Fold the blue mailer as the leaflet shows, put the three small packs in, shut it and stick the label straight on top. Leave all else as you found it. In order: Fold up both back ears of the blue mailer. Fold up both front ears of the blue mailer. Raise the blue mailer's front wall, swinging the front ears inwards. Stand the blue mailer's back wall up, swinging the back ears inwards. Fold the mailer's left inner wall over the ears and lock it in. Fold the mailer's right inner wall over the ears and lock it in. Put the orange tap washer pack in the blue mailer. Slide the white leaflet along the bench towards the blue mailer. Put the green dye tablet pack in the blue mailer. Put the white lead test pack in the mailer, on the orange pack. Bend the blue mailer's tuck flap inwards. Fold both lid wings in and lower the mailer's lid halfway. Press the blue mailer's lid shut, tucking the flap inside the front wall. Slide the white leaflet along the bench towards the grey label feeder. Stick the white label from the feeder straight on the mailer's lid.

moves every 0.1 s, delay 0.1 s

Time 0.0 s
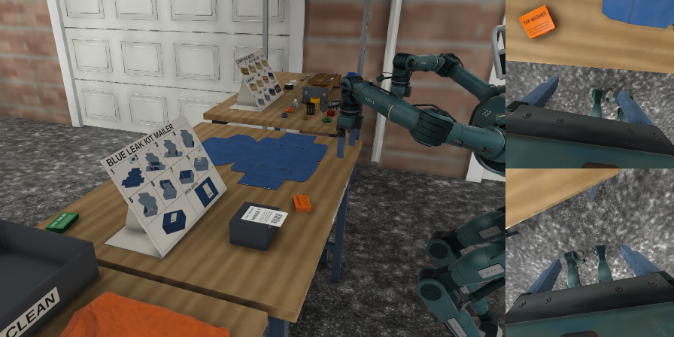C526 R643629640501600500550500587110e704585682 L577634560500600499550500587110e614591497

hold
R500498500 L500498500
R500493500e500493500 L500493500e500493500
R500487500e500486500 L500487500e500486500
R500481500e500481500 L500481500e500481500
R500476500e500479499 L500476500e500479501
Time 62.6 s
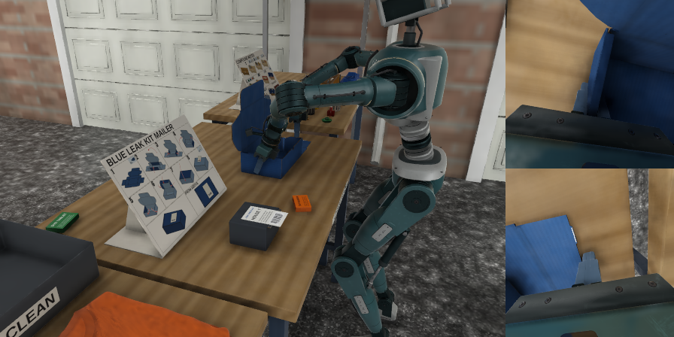C526 R551671694500600500542500591000e613582718 L502669596467593515541500591010e525579524

R494503489e493505496
R493502485e493504496
R495501487e492500496
R495500488e494500497
R496497491498500501500
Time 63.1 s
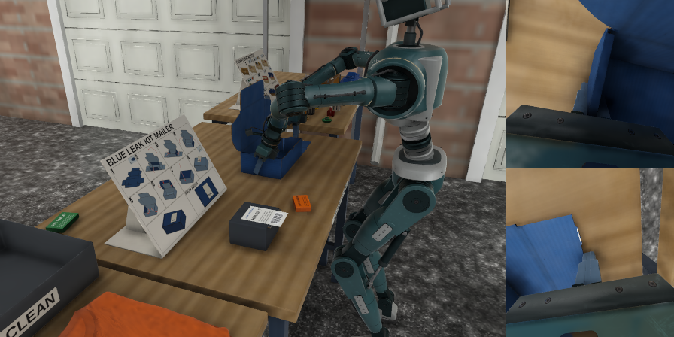C526 R549672691501600502542498591000e610583717 L502669595467593514541501591010e525579524

R496493492495500502500
R496490492493500503500
hold
hold
R497498493
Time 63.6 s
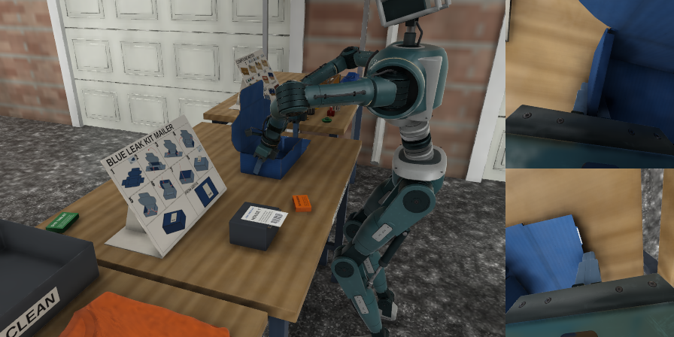C526 R549670690499600497542503591000e612583718 L502669595467593514541501591010e525578523

hold
R497497493496499502500
R496490490489499505500
R495482487482499508500
R492477482481499508500
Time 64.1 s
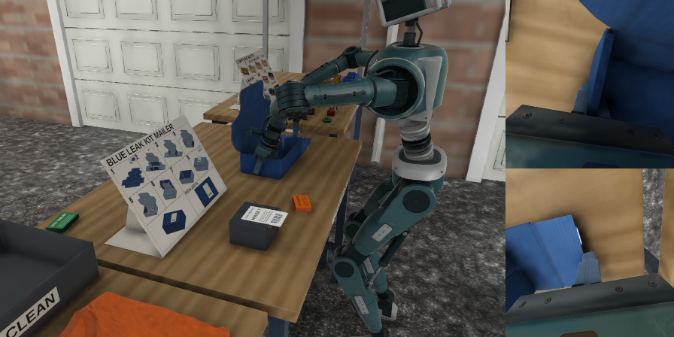C526 R548667690495599489542512590000e614583719 L502669595467593514541501591010e525578523

R490476476484499508510
R487477470487499508509
R486480467490499509519
R487479472494500511500e502495501
R488478475498500512525
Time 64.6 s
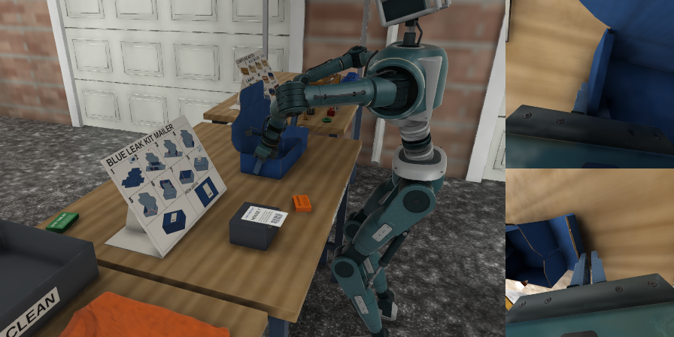C526 R544656679482593468537537585008e621583721 L502669595467593514541501591010e525578523

R488479477501500511500
R488481478503500510519
R488485479503500508500
R488489478503500507517
R488495479503500507500
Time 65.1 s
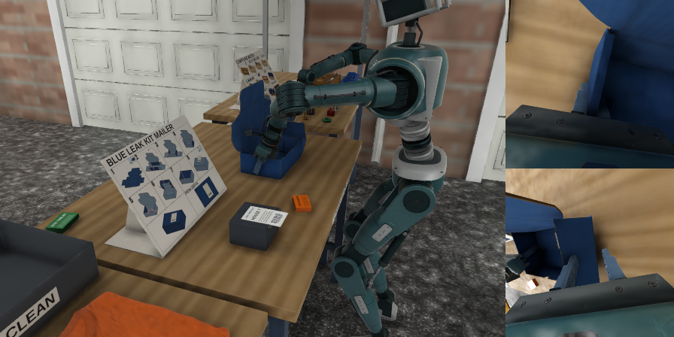C526 R537645666463588471529541586049e619579721 L502669595467593514542501591010e525578523

R489499481503500507517
R489504482502499507500
R488507481502499506506e483502492
R488508482502500504500
R488507483501500503500
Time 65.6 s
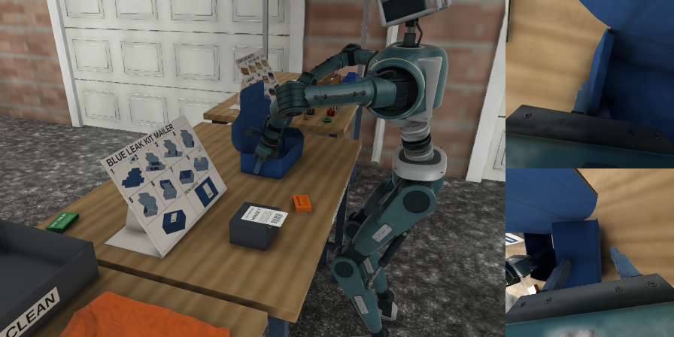C526 R531645655453584475524540589073e612580718 L502669595467593515542501591010e525579523

R489507485
R490507487500500500497
R490507487
R491508488501500500497
R492510489503502499500
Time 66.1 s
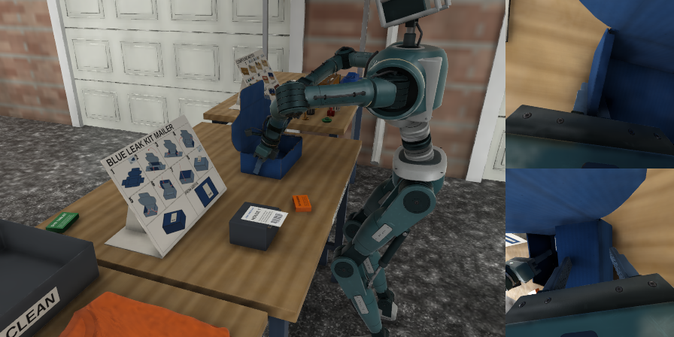C526 R525649647451584475523540589069e604582713 L502669595467593514542501591010e525579523

R495513491505503498495
R497516495508504496500
R499520496509504495486
R500523499509504495500
R501525498507503496483
